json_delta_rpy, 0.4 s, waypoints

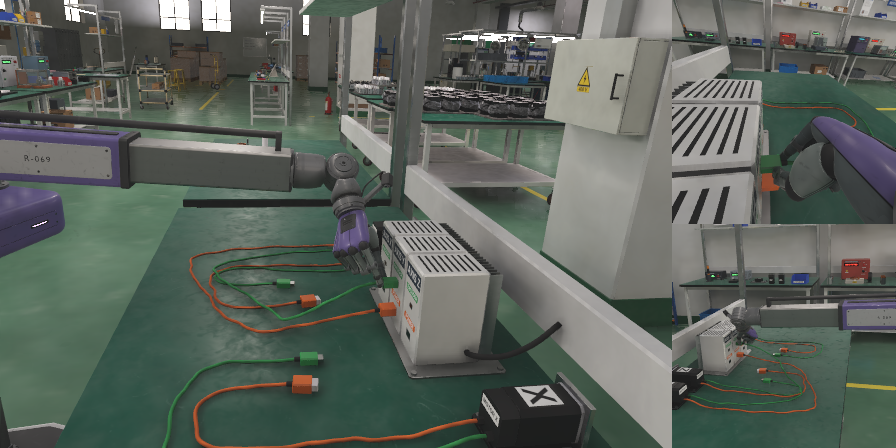R 877 159 105, 53 0 -85, -4 -100 -2, 0, tips 15 40 121, 15 67 123, 7 33 70, -7 29 64, -17 30 57. Base. Camera 995 -694 499, -23 92 -32, 97 25 4

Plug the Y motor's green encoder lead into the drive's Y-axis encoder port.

{"arm": {"position": {"x": -3.2, "y": -3.0, "z": -1.1}, "rotation": {"roll": 0.2, "pitch": -0.1, "yaw": 0.3}, "thumb": {"thumb_x": 0.6, "thumb_y": 7.1, "thumb_z": -3.3}, "index": {"index_x": 2.0, "index_y": -15.0, "index_z": -2.2}, "middle": {"middle_x": -0.1, "middle_y": 0.1, "middle_z": -0.3}, "ring": {"ring_x": -0.4, "ring_y": 0.6, "ring_z": -0.7}, "little": {"little_x": 0.8, "little_y": 0.2, "little_z": 0.5}}, "base": {"forward": 0.0, "left": -0.2, "turn_left": 0.0}}
